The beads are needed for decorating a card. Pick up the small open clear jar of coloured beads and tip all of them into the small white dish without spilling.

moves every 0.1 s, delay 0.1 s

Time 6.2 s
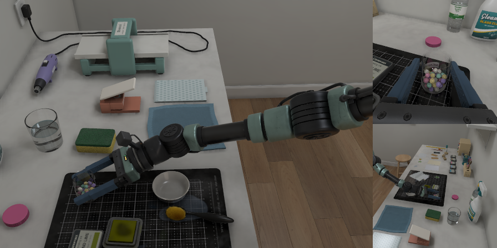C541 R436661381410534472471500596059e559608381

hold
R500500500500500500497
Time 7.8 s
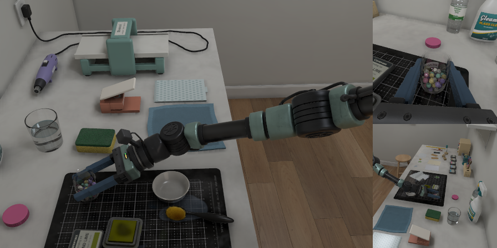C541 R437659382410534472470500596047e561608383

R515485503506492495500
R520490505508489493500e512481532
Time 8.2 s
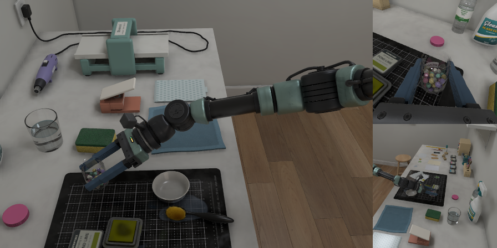C541 R444653383418545465458494591047e567604396

R529495508509487491500e510481522
R531497509509487491500
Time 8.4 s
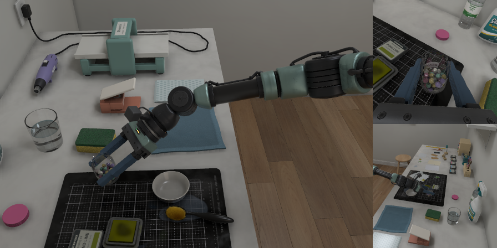C541 R450652385425553461449491586047e570599402

R532498510510487491500
R533499510510487491500
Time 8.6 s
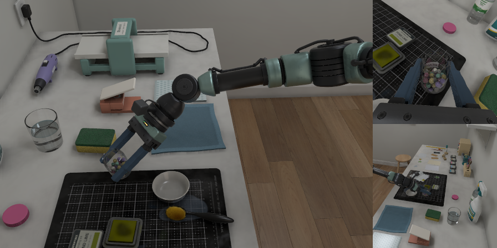C541 R457652387433561459441488580047e573595406

R533499510509487491500
R533500510509487491500
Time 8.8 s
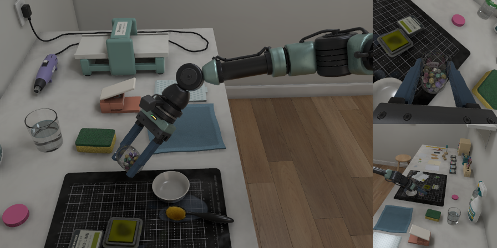C541 R465651390441569457432487572047e575591410

R532501511509487491500e505481511
R531502511509488491500
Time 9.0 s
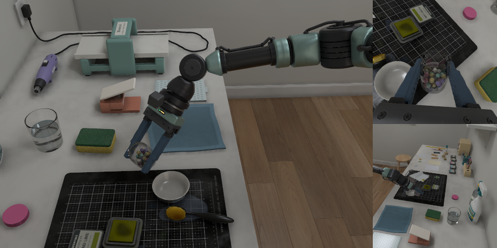C541 R472652392450575457425487564047e577588412

R530503510509488491500
R528504509510487491500
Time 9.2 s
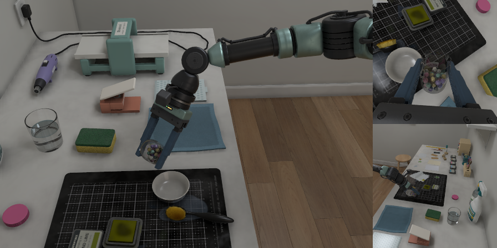C541 R479652395459581459418488556047e578584415

R525504509510487491500
R522504508509487490500
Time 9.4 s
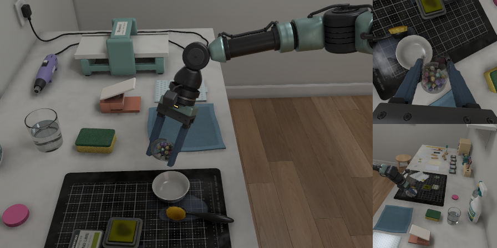C541 R485653397469587462412489547047e578581416

R519505507509488491500
R514504506508489492500
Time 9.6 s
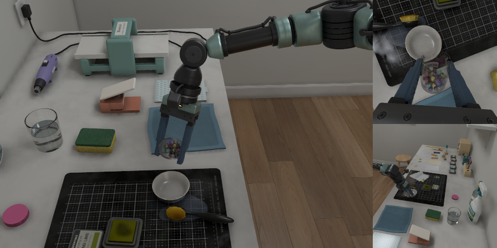C541 R490654398479591465408493537047e577578416

R510504504507491493500
R505503502505493495500
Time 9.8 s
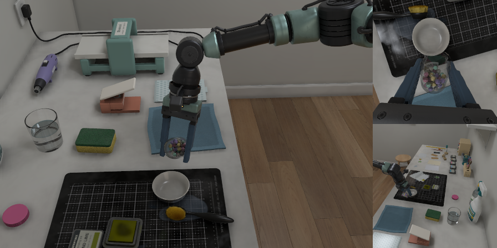C541 R493655400487594470405496529047e575576416

R503502501504495497500e490494497
R502501501503497498500
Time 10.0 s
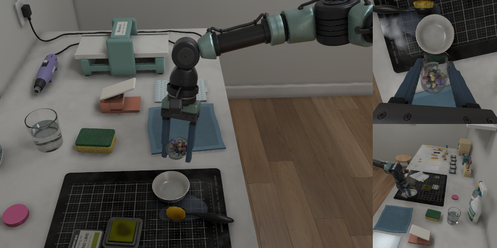C541 R494656400491596472403499525047e572575415

R501500500502498498500
R500501500
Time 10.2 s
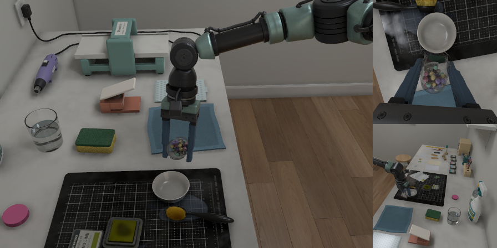C541 R494656400493596474403499523047e571574414

hold
R500500500
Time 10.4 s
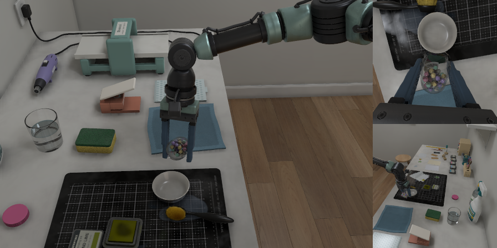C541 R494656400494597475403500522047e570574414

hold
hold
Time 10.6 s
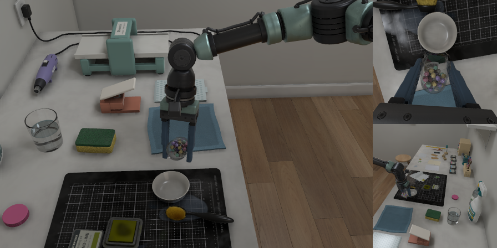C541 R494656400494597475403500522047e570574414

hold
R500502500503500500500
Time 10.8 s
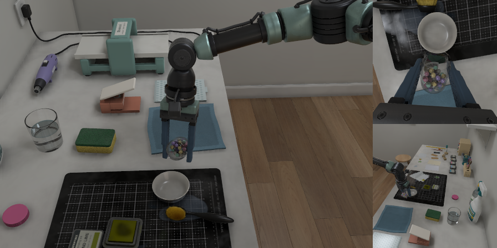C541 R494656400494597475403500522047e570574414

R500504500507500499500
R499505499511500497500
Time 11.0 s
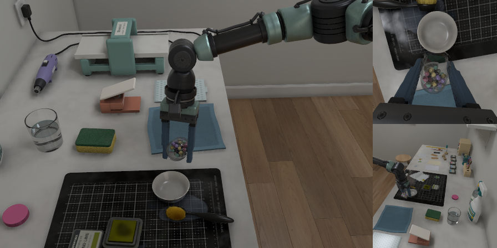C541 R494657400495597478403500522047e570573414

R499506499514500497500
R499506499516500496500
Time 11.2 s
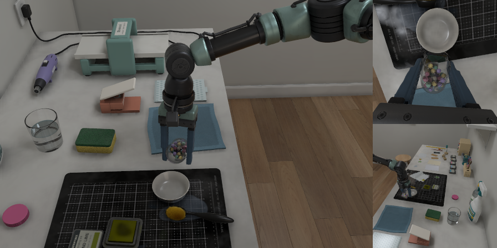C541 R494658400497599487403500522047e568572413

R499505498517500496500
R499504498517500496500e478488486
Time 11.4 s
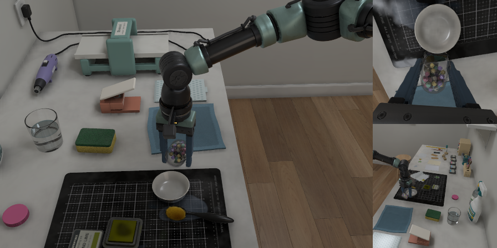C541 R494659400500600500403500522047e565570411

R500504498517500496500
R500503499517500496500
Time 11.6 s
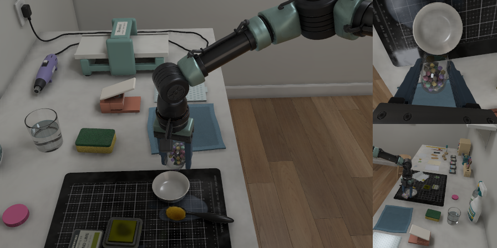C541 R493660399503599513403500522047e560568408

R500502500515500496500
R500500501513500497500
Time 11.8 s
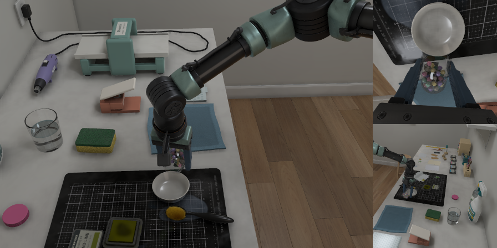C541 R493661399506596526403500522047e556567404

R500498501512500498500
R500498500511500498500
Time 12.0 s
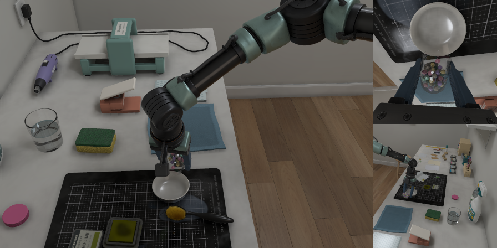C541 R494661399508593535403500522047e552566401

R500498500509500497500
R500499500508500497500
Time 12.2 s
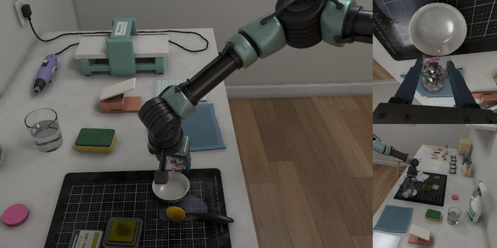C541 R493660399509590542402500522047e550566398

R500498500509500498500
R501498499509500498500
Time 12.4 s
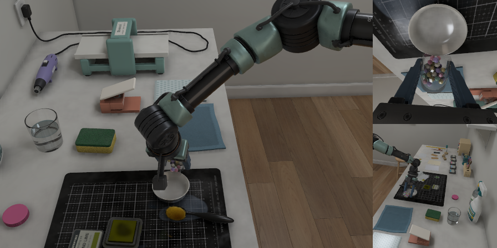C541 R493660400511587548403500522047e547567395

R500499499509500498500
R500499499509500498500
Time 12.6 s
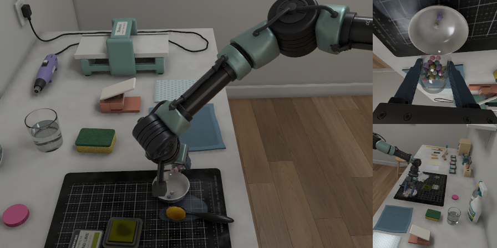C541 R494660399512583554403500522047e545568392

R500498499509500498500
R500497499509500498500
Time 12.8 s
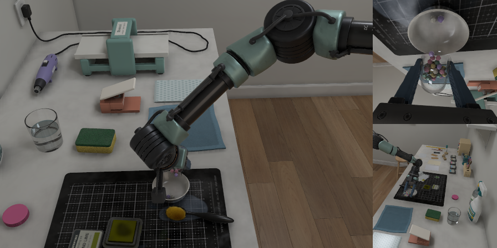C541 R494659399514579560403500522047e543569389

R500497500509500498500
R500497499508500498500
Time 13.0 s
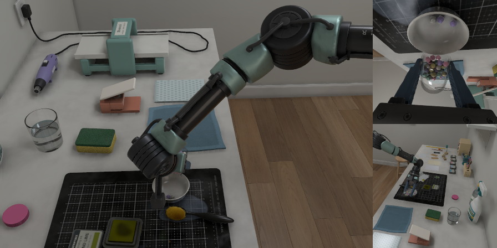C541 R493659399515575565403500522047e542570385

R499496498508500498500
R499495498509500498500
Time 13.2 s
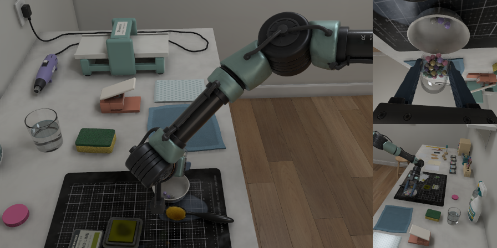C541 R493658399516570569403500522047e540571382

R500495499509500498500
R500496499509500498500
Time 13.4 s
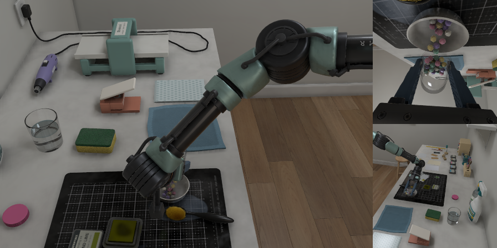C541 R493657398517565574403500522047e539573379

R500495498509500498500
R500495498509500498500
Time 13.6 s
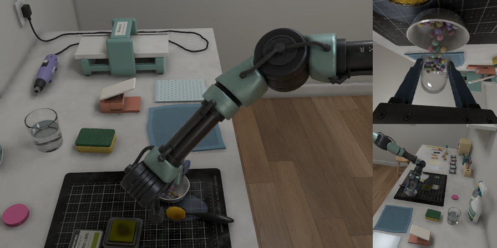C541 R493656398518559578403500522047e538574375

R499495498509500498500
R499495498509500498500
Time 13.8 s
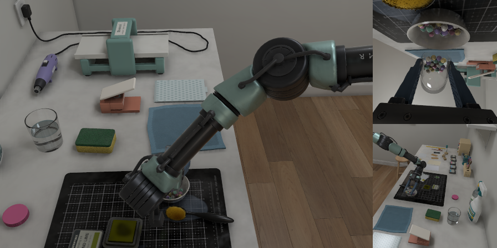C541 R493655398519553582403500523047e537576371

R500495498508500498500
R500496498507500498500
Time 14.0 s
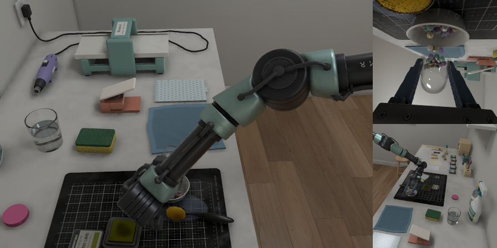C541 R493654397520548586403500523047e537579367

R500496498506500498500
R500498498504499499500
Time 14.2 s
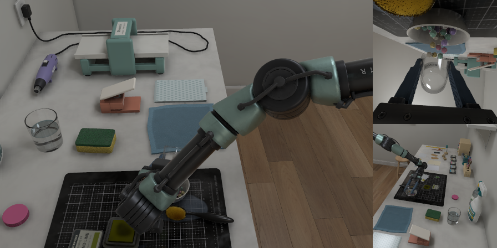C541 R493653397521543588403500523047e537581364

hold
R500500500500500500500
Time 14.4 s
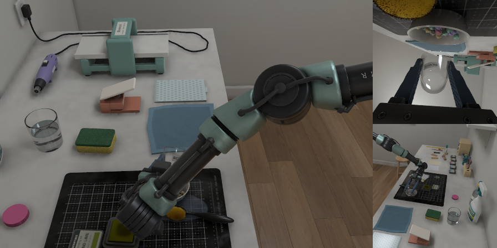C541 R493652396520541589402500522047e537582362

hold
hold
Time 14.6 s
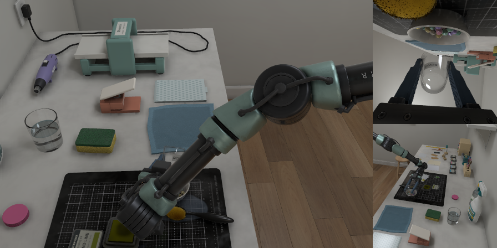C541 R493652397520541589402500522047e537582362

hold
R500501500498501502500
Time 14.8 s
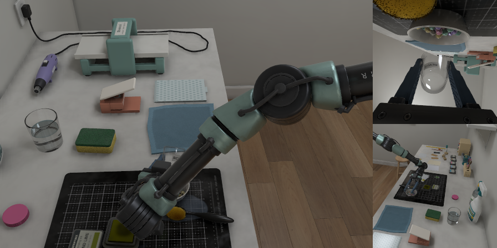C541 R493652396520541589402500522047e537582362

R500501500495501504500
R499501499493502507500
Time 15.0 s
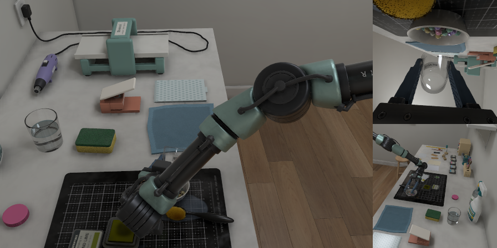C541 R493653396520543588403499523047e537581363

R499501499491503509500
R499501499489503510500
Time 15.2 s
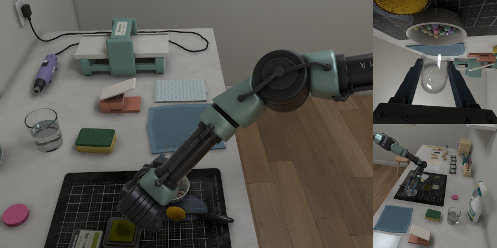C541 R493653396519549585403494525047e537579367

R499501498488503511500
R497500498487504512500
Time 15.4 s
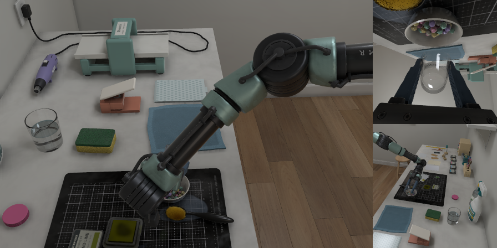C541 R493653396516558580404489527047e537575373

R495499497487504512500
R493499497487504512500e508487523
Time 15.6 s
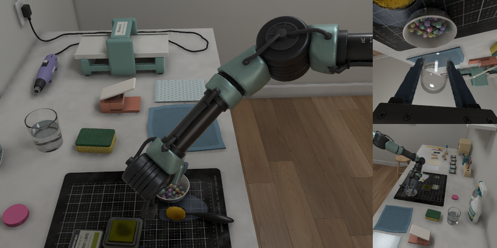C541 R492653395513567573407483532047e539572379

R490499497487504512500e509487521
R489499496487503512500
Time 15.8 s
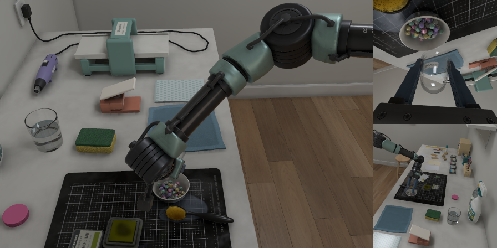C541 R490653395508575566410478537047e541569385

R488499496487503512500
R486500496487504512500
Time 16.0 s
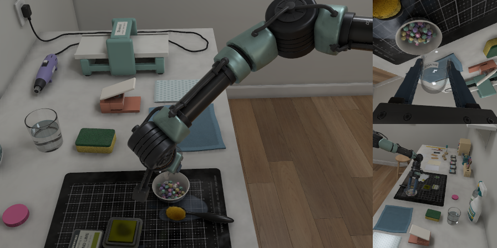C541 R487653394502582557413473541047e543566389

R484500495487504512500
R482501495487503512500
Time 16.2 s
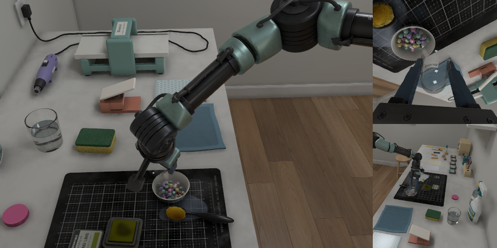C541 R484653393496587549417470547047e546566394

R481501495487503512500e511501513
R481501495487504512500e511502512
